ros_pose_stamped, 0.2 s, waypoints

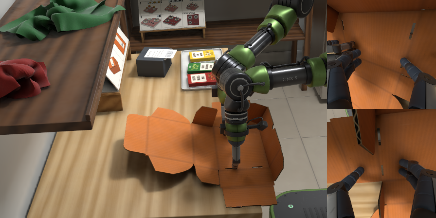R 419 68 18, 1 0 -100, -1 100 0, 78, tips 0 -49 145, 12 47 146, -12 47 146. L 415 241 42, 2 -44 -90, 1 90 -44, 89, tips 0 52 146, 12 -53 146, -12 -54 147. Base. Camera 525 1422 912, 6 -85 -52, -100 -2 -8
right_pose: {position: {x: 0.4186, y: 0.0680, z: 0.0183}, orientation: {x: -0.005, y: 1.000, z: 0.002, w: 0.003}}
right_gripper: {position: 0.0782}
right_thumb: {thumb_x: 0.0000, thumb_y: -0.0486, thumb_z: 0.1448}
right_index: {index_x: 0.0115, index_y: 0.0467, index_z: 0.1456}
right_middle: {middle_x: -0.0115, middle_y: 0.0466, middle_z: 0.1457}
left_pose: {position: {x: 0.4153, y: 0.2407, z: 0.0422}, orientation: {x: 0.002, y: 0.974, z: -0.226, w: 0.009}}
left_gripper: {position: 0.0885}
left_thumb: {thumb_x: 0.0000, thumb_y: 0.0521, thumb_z: 0.1457}
left_index: {index_x: 0.0115, index_y: -0.0533, index_z: 0.1463}
left_middle: {middle_x: -0.0115, middle_y: -0.0538, middle_z: 0.1471}
base: {forward: 0.0000, left: 0.0000, turn_left: 0.000}

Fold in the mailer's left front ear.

right_pose: {position: {x: 0.4171, y: 0.0658, z: 0.0069}, orientation: {x: -0.004, y: 1.000, z: -0.004, w: 0.000}}
right_gripper: {position: 0.0818}
right_thumb: {thumb_x: 0.0000, thumb_y: -0.0490, thumb_z: 0.1451}
right_index: {index_x: 0.0115, index_y: 0.0497, index_z: 0.1476}
right_middle: {middle_x: -0.0115, middle_y: 0.0496, middle_z: 0.1477}
left_pose: {position: {x: 0.4122, y: 0.2396, z: 0.0353}, orientation: {x: -0.002, y: 0.971, z: -0.241, w: 0.002}}
left_gripper: {position: 0.1013}
left_thumb: {thumb_x: 0.0000, thumb_y: 0.0645, thumb_z: 0.1447}
left_index: {index_x: 0.0115, index_y: -0.0535, index_z: 0.1462}
left_middle: {middle_x: -0.0115, middle_y: -0.0539, middle_z: 0.1472}
base: {forward: 0.0000, left: -0.0001, turn_left: 0.000}
